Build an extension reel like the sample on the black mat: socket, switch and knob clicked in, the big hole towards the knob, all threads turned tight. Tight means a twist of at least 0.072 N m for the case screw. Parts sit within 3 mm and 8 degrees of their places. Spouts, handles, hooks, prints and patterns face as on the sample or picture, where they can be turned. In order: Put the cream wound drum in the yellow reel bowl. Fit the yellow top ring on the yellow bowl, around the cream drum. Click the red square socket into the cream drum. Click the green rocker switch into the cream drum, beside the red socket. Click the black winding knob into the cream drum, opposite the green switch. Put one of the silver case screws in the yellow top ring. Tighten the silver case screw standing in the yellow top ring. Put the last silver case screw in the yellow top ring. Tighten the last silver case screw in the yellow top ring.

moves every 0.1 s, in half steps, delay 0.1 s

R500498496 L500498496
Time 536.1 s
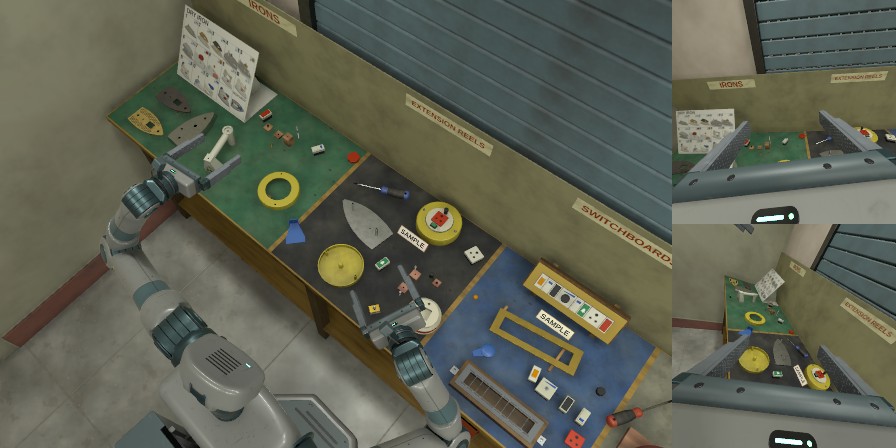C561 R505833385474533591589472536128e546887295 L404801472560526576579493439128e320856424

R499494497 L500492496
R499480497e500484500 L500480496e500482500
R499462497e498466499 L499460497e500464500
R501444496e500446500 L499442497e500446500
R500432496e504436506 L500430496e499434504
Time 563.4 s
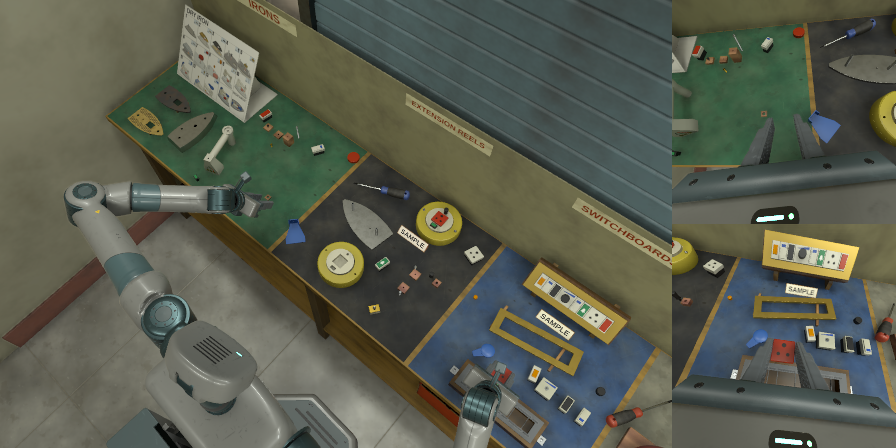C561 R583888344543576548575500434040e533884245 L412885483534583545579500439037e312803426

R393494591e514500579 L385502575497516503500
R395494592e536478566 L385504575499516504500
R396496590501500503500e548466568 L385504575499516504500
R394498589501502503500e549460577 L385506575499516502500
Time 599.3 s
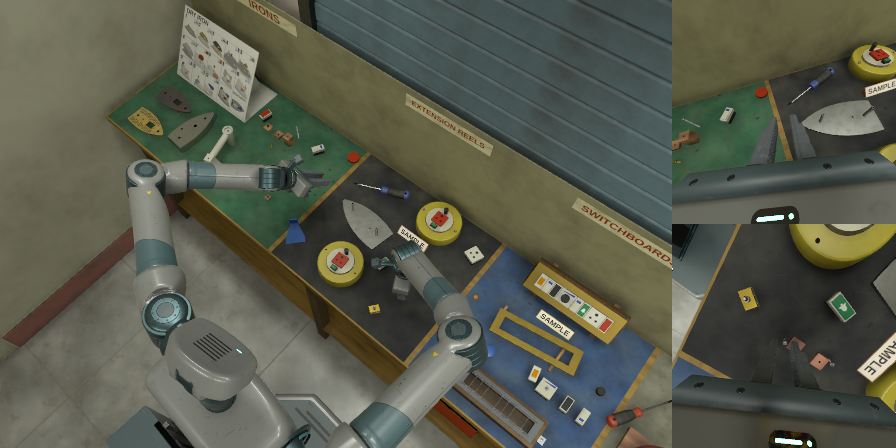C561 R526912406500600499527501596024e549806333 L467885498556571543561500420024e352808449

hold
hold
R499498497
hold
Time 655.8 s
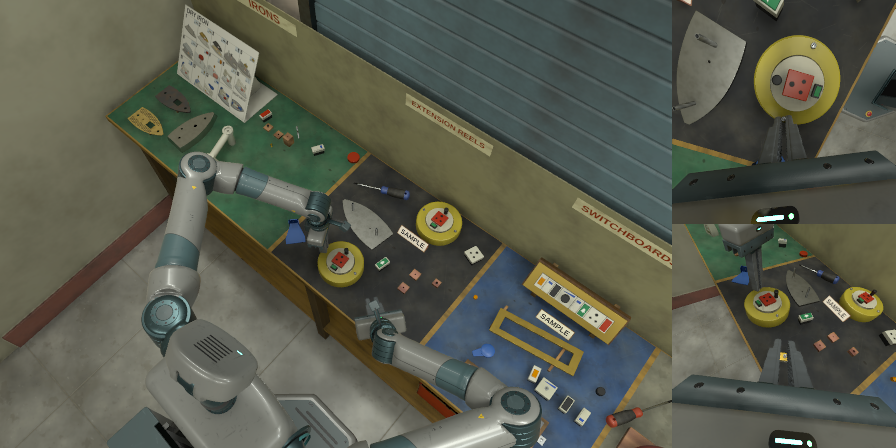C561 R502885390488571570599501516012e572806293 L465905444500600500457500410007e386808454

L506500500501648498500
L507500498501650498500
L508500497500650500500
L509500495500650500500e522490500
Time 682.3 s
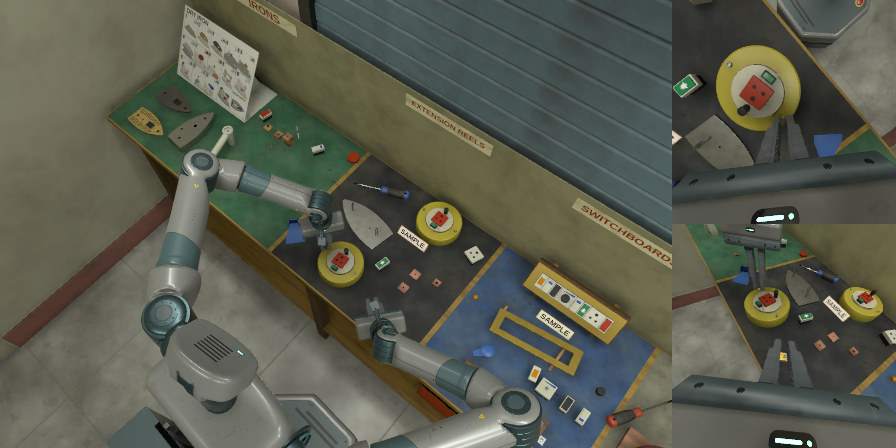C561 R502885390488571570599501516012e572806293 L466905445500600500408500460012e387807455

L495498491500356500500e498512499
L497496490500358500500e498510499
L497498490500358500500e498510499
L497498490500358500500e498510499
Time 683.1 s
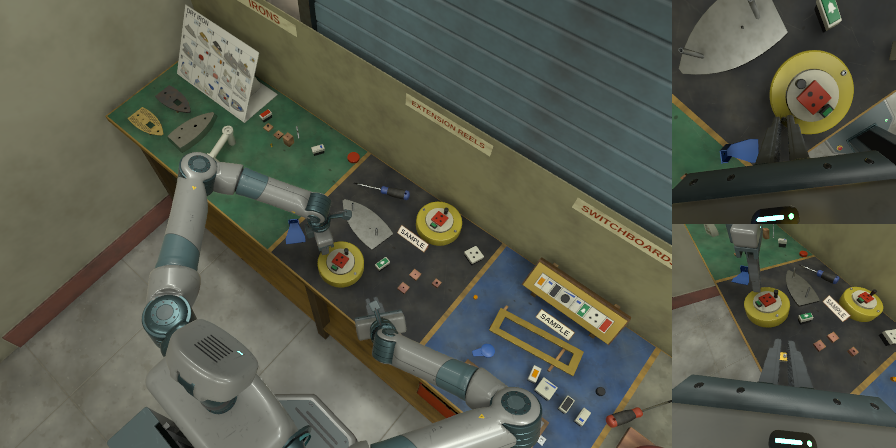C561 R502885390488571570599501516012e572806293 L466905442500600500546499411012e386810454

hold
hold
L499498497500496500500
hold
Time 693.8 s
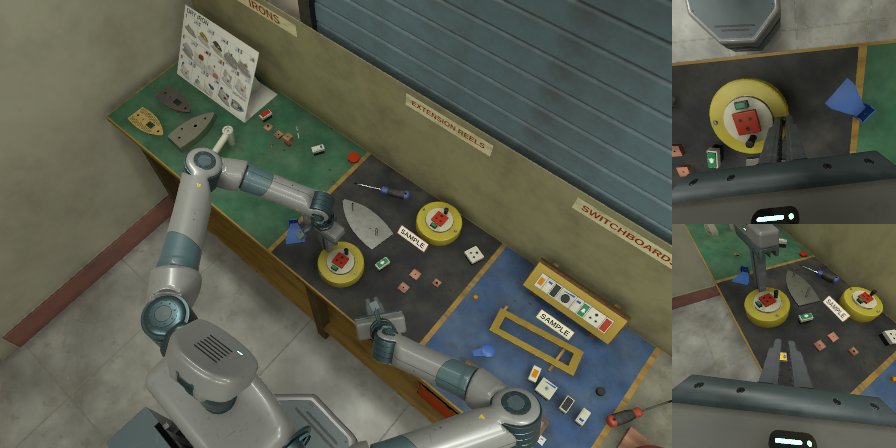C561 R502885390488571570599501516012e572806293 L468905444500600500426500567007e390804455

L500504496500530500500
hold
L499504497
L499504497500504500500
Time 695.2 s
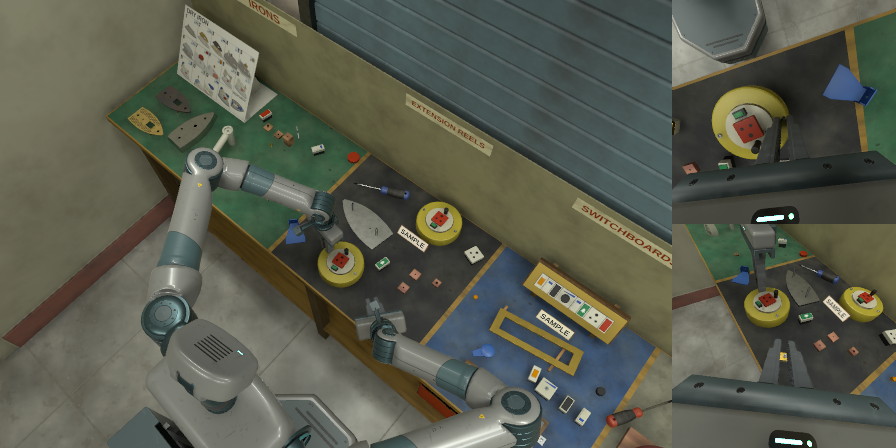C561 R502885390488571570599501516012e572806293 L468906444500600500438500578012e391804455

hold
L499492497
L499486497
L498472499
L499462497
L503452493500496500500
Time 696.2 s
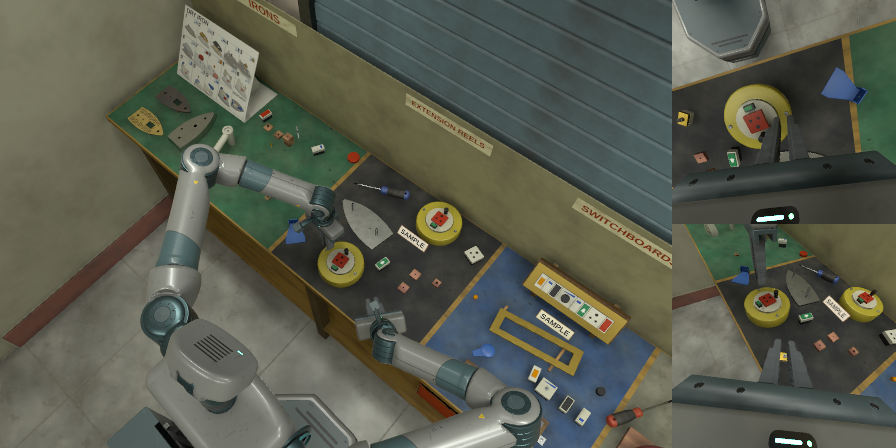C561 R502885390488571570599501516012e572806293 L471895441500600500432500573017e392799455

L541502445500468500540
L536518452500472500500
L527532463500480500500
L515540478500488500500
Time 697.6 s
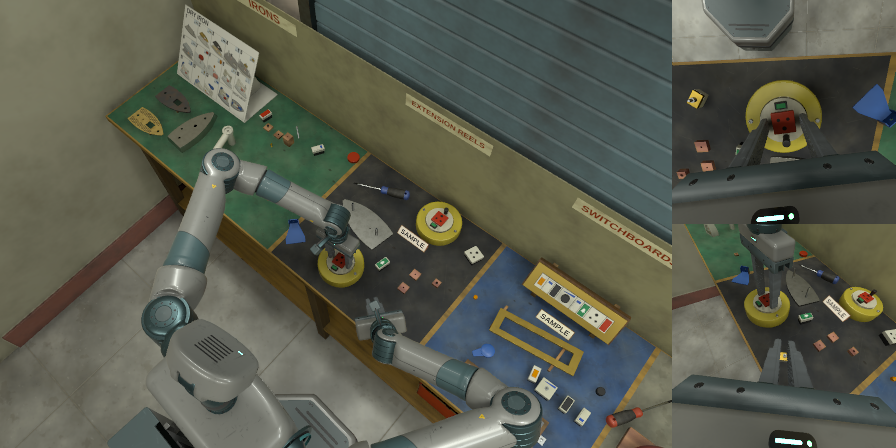C561 R502885390488571570599501516012e572806293 L478904432500600500419500559057e402804453

L499498497500500500460
L499498497500500500460
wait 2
L499498497500502500500
L499498497500506500500
L499498497500512500500
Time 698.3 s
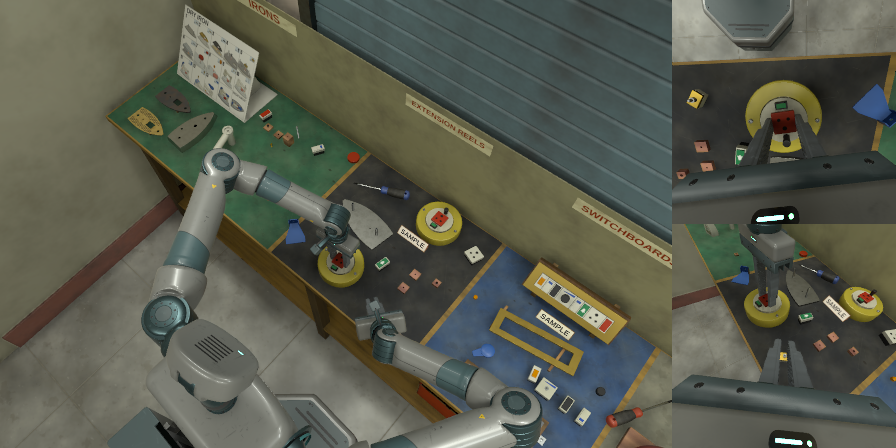C561 R502885390488571570599501516012e572806293 L478904432500600500420500560041e402804453

L501498498501516498500
L501498498501516498500
L499498497500514500500
hold
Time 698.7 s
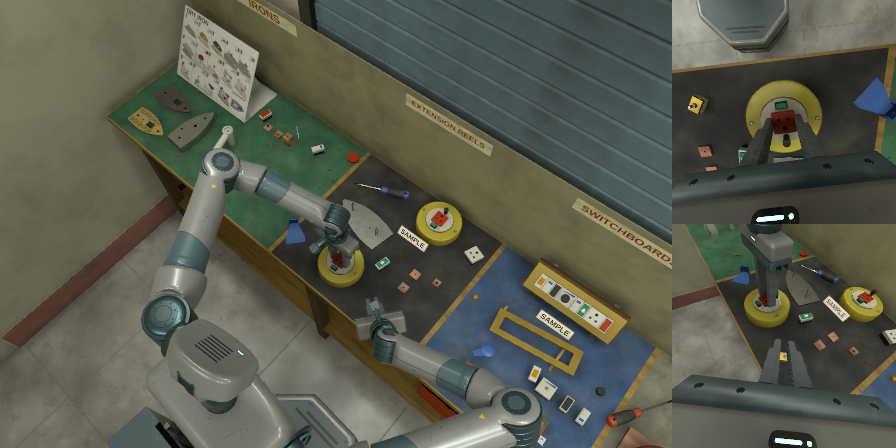C561 R502885390488571570599501516012e572806293 L479904432500600500425500566041e402804453

L498498499500504500517
hold
hold
L499498497
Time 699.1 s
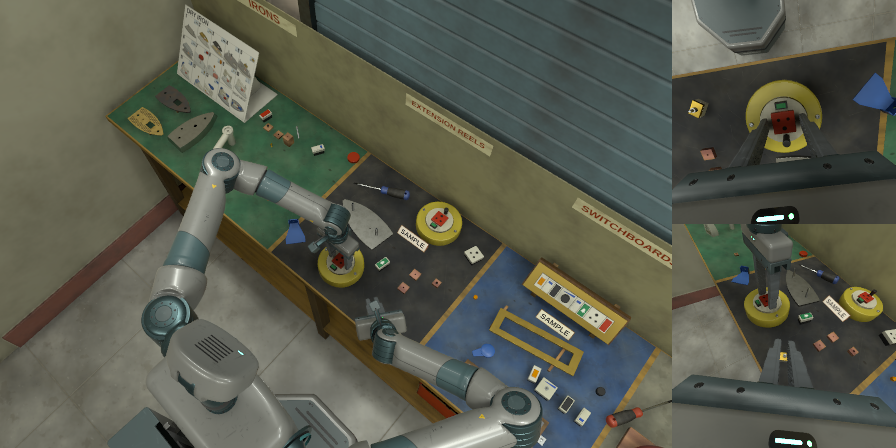C561 R502885390488571570599501516012e572806293 L478904432500600500427500568058e402804453

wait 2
L499492497
L499484497
L499468497
L499454497
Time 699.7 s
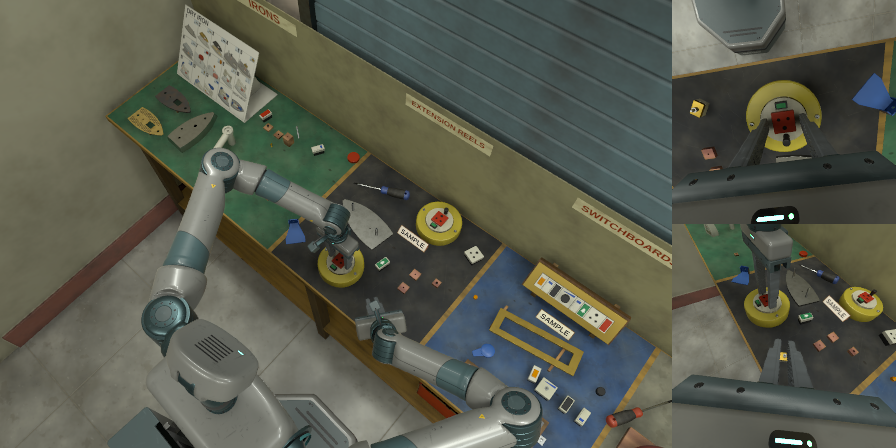C561 R502885390488571570599501516012e572806293 L478901432500600500427500568058e402803453

L494438493e492464503
L484426485e484456502
L469418470e478452502
L455416456500500500503
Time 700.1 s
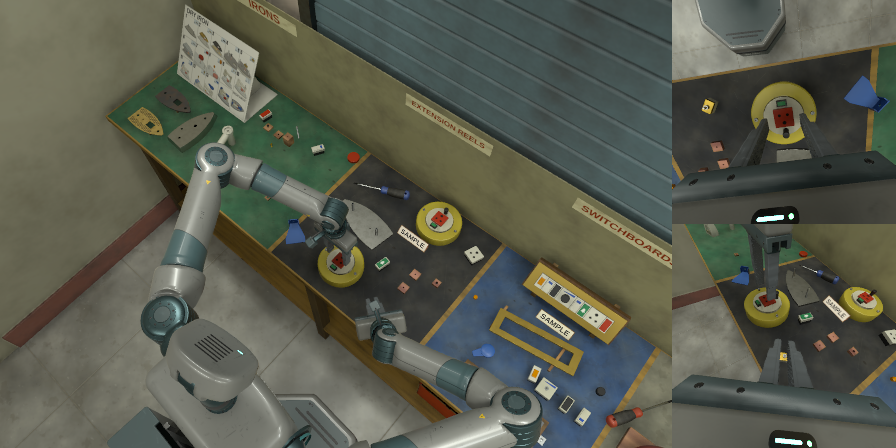C561 R502885390488571570599501516012e572806293 L476891430501600500427501568058e399796454

L444418450
L443426449
L450444457
L465462469
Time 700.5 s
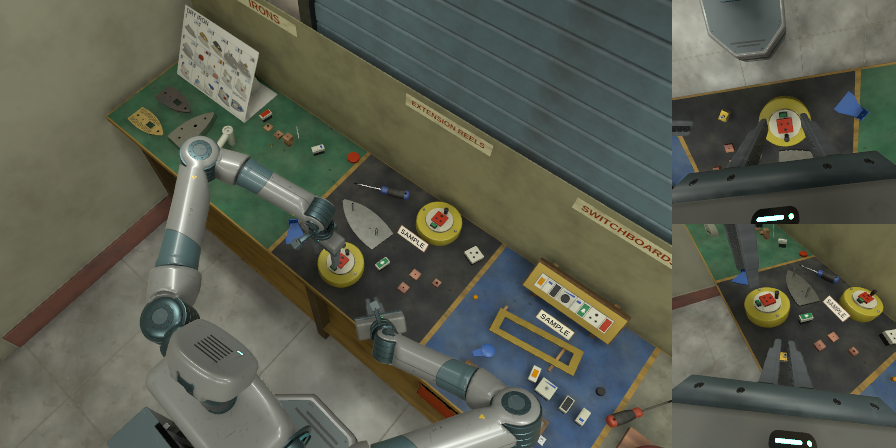C561 R502885390488571570599501516012e572806293 L468879422501600500427501568061e391790454

L481480482
hold
L498496495
hold
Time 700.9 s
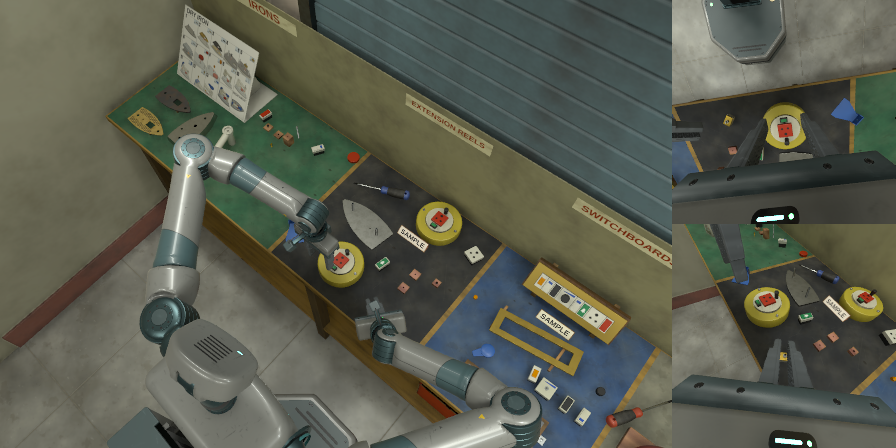C561 R502885390488571570599501516012e572806293 L466876420500600500427500568061e390789454

hold
hold
hold
hold
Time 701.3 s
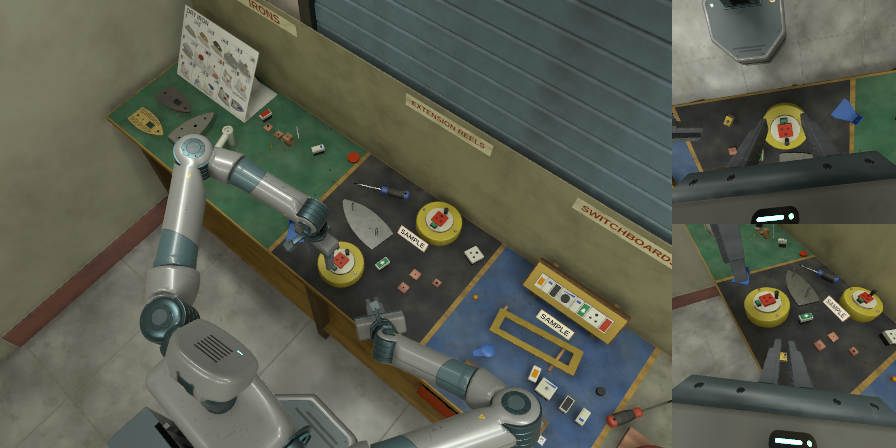C561 R502885390488571570599501516012e572806293 L465876420500600500427500568061e390789454

hold
hold
hold
hold
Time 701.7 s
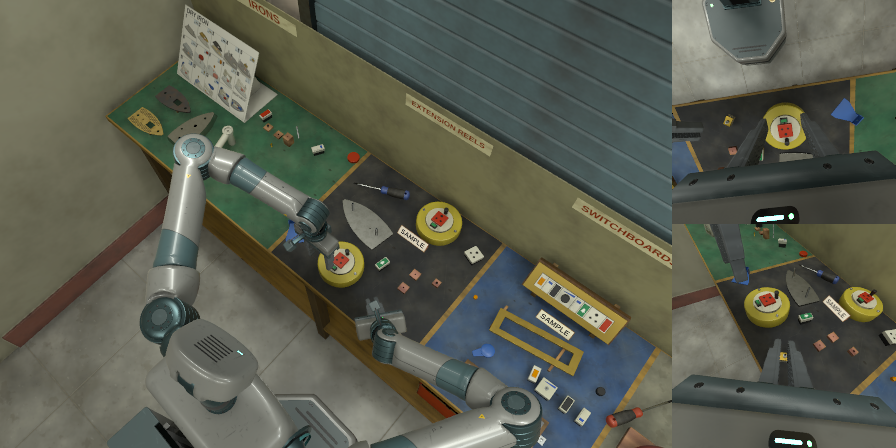C561 R502885390488571570599501516012e572806293 L465876420500600500427500568061e390789454

done
